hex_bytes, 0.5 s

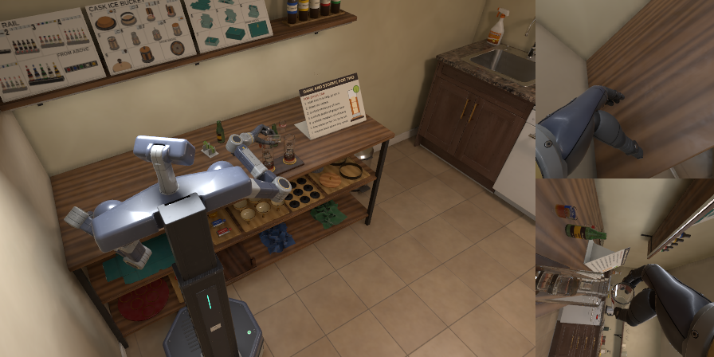R -10 1108 1537, 89 44 12, 0 -25 97, 35, tips 15 21 124, 23 71 125, 6 70 125, -10 42 56, -22 41 51. L -808 1265 1091, 3 100 2, 45 1 -89, 96, tips 15 12 123, 21 -106 124, 4 -106 125, -13 -107 122, -28 -104 102. Base. Camera 1328, -2 67 74, 100 3 0

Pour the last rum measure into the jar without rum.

78184A83F8D2B2A8C3CBD800800800800800800800800800800800800800800800800800800800800800000800800800800800800800800800800800800800800800800800800
